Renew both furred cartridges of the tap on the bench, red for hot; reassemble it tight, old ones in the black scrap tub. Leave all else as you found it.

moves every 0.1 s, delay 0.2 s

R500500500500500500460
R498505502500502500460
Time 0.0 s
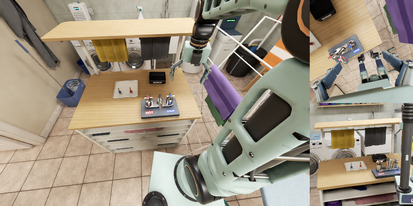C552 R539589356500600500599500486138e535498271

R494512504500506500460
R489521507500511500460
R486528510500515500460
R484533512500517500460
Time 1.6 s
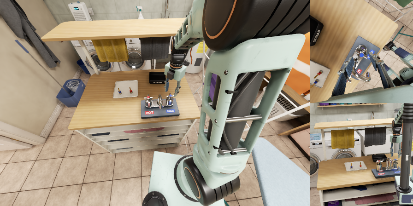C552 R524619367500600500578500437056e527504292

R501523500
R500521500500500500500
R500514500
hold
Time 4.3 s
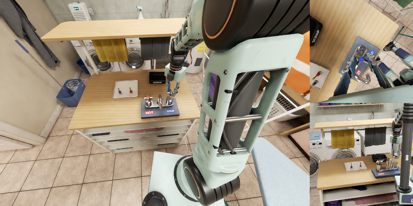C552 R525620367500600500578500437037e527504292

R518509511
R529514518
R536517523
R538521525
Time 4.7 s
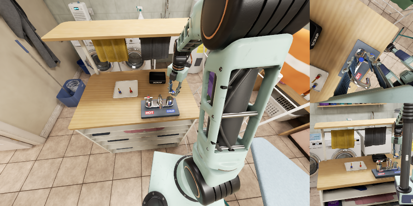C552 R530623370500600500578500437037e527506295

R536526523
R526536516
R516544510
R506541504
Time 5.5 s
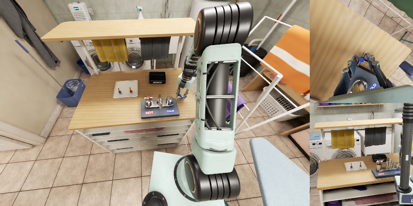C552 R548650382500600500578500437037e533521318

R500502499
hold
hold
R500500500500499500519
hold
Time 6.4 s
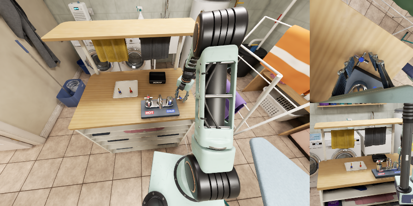C552 R548653382500600500578500438056e534523320

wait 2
R500492500
R500482500
R499470499
R497464498500500500507
R489462494
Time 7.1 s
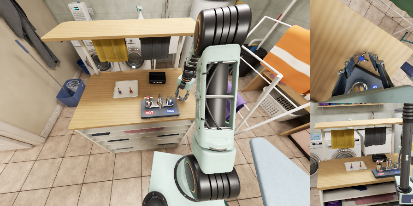C552 R548650382500600500578500438056e534521318

R481465488
R473472482
R468478479
R466482479
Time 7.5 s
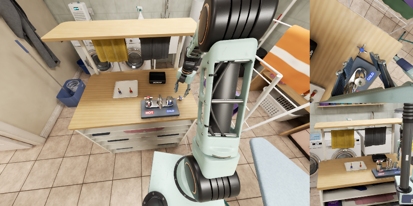C552 R544634379500600501578500438063e532513308

R468484480
R473487483
R481491488
R491496494
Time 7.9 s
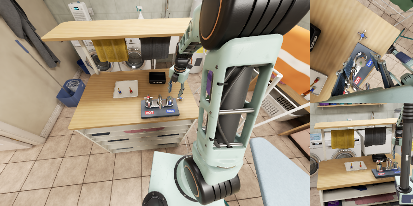C552 R530625370500600501578500438063e528506296

hold
hold
R500500501
R500501501
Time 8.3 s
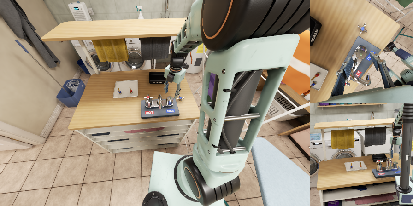C552 R525623367501600501578500438063e527505293

R500509500
R500518500
R500525500
R500528500
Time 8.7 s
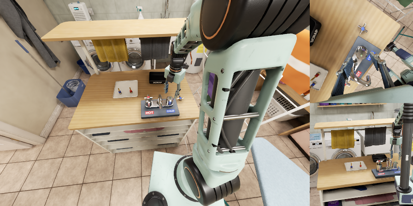C552 R525623367500600500578500438063e527505294

R500526500
R500522500
R500512500
hold
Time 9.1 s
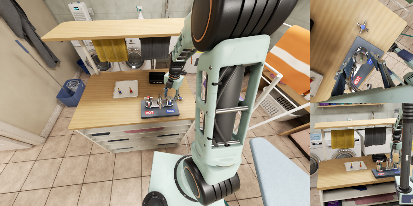C552 R525635367500600500578500438063e525509300

hold
R500500500500500500460
R500500500500500500460
R500500500500500500460
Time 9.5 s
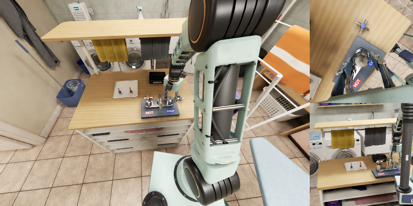C552 R525638367500600500578500438063e525510302

R500500500500500500460
R500500500500500500490
R500500500500500500490
R500500500500500500490
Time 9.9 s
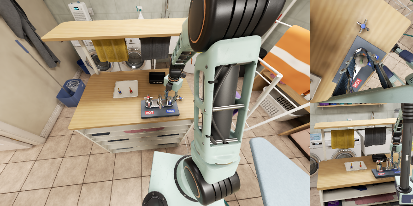C552 R525638367500600500578500438047e525510302

hold
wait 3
R500490500
R500478500
R500468500
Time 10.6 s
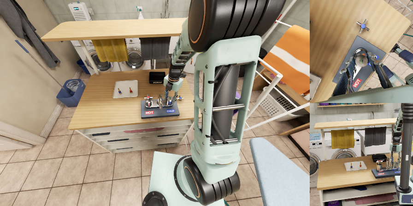C552 R525638367500600500578500438047e525510302

R500465500
R500462500
R500464502
R498474511
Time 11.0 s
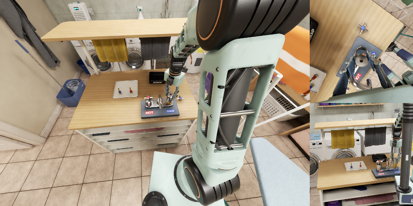C552 R525628367500600501578500438047e526506295

R497491521
R497513530e490515528
R497530533
R497538534
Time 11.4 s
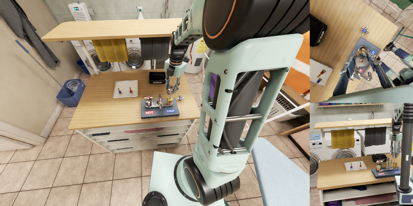C552 R524615372500600500578500438047e527505294

R497539534
R497540533
R497540530
R498537519
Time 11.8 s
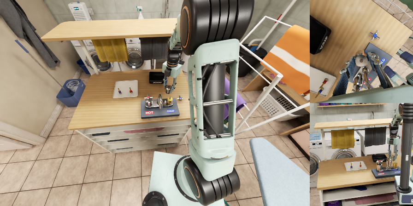C552 R523628384500600499578499438047e523516310

R499531507
R500523501
R500517500
R500508500
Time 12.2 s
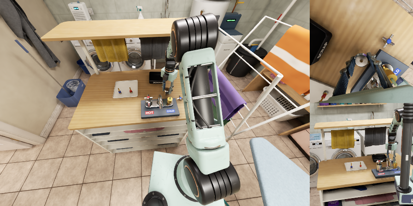C553 R522645394500600500578500438047e521526322

hold
hold
R500500500500500500516
hold
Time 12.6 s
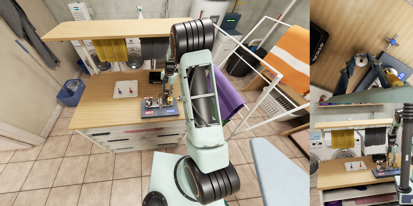C552 R522650394500600500578500438047e521528323

hold
hold
hold
hold
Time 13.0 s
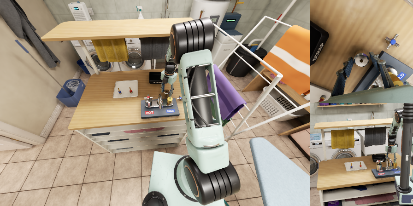C552 R522650394500600500578500438063e521528323

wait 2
R500490500500509500500
R500477500500519500500
R500464499500529500500
R500457498500537500487
R501461492500543500500
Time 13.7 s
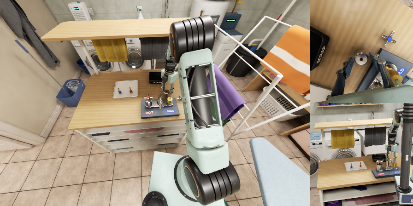C552 R522645394500600500569500428063e520526321

R501470486500547500500
R502480482500550500500
R502488480500551500500
R502494478499550501500
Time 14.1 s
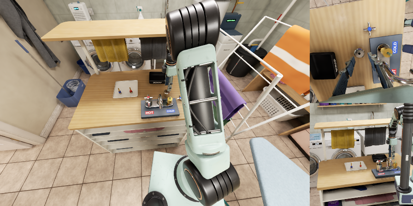C552 R522629391500600501513501401050e516519313

R502495476499550501500
R503495475500550500500
R502495475500551499500
R502496476499550500500
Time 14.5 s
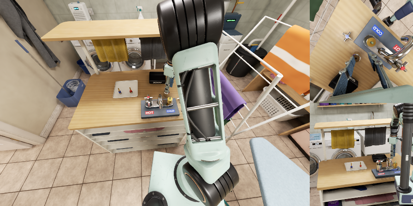C552 R523625383499600500449500414050e512514304

R502496476499548500500e488494482
R503497481499539500500
R501497486500529500500e489499489
R501499493500514500500
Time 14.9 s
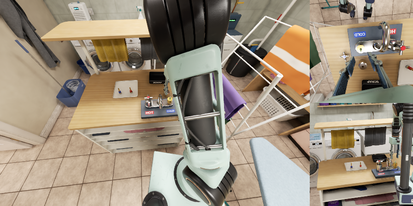C552 R524623371500600500402500481050e508511296

R500500498499504500500
hold
hold
R500508500
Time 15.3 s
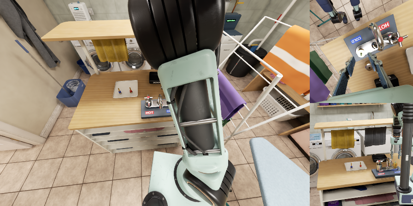C552 R525622367499600501400499508050e505510293

R501518500
R500525500
R500528499
R500526500
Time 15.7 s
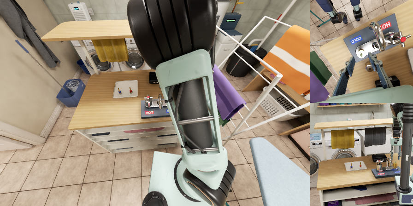C552 R525625367500600500400500508050e504512295

R500521500
R500512500
hold
hold
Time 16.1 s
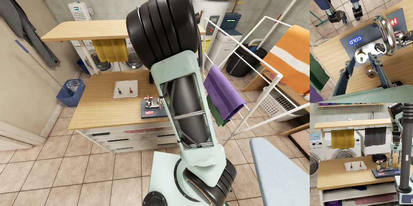C553 R525637367500600499400500508050e502516300

R500500500500500499460
R500500500500500499460
R500500500500500500460
R500500500500500500463
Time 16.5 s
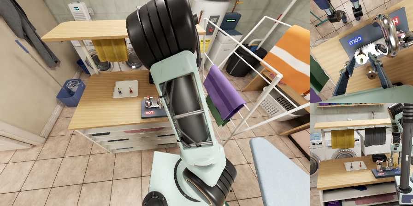C552 R525638367500600500400500508048e502516300

hold
hold
hold
hold
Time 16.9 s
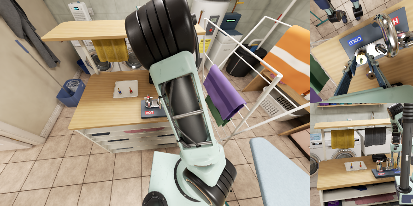C552 R525638367500600500400500508035e502516300

R501500500500475500500
R500500500500450500500
R500500500500441500500
R500500500500440500500
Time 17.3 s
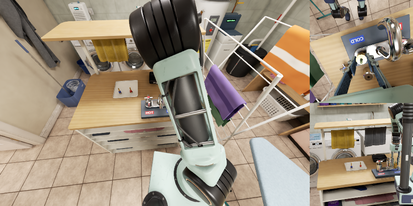C552 R525638367500600500402500483035e503515301

R500500500500440500500
R501500500500441500500
R501500500500440500500
R501500500500441500500
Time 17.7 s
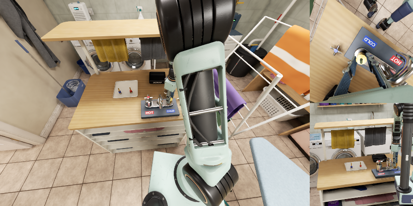C552 R525638367500600500453500412035e512512301

R500500500499440500500
R500500500499440500500
R500500500500440500500
R500500500500440500500
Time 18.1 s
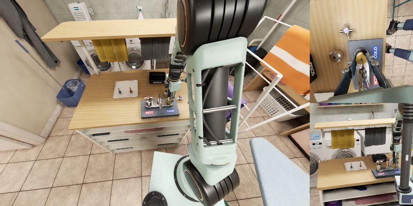C552 R525638367500600500538500408035e520510301

R500500501499440500500
R500500501499440500500
R500500501500441500500
R500500500501441500500
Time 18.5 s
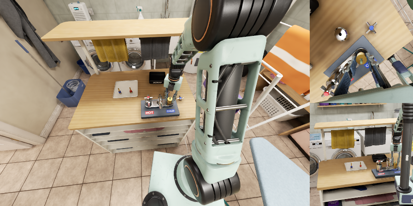C552 R525638367500600500596500473035e526509302

R500501500500439500500
R500501500500441500500
R500501500500440500500
R500501500500440500500e510501501
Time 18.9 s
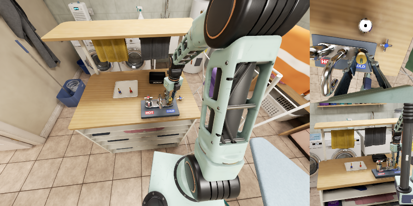C552 R525638367500600500581500558035e533509302

R500501500500440500500
R500501500500439500500
R500501500500440500500
R500501500500440500500
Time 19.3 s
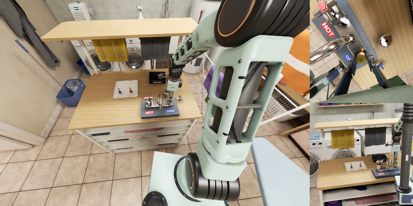C552 R525638367500600500516500599035e538509303

R500501500500441500500
R500501500500441500500
R500500500500440500500
R500499500500445500500
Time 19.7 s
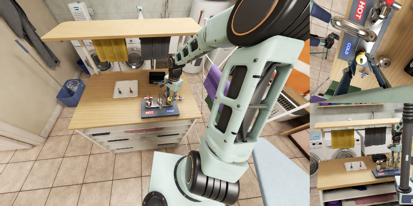C552 R525638367500600500433500575035e545510304

R500499500500465500500
R500499500500487500500
hold
hold
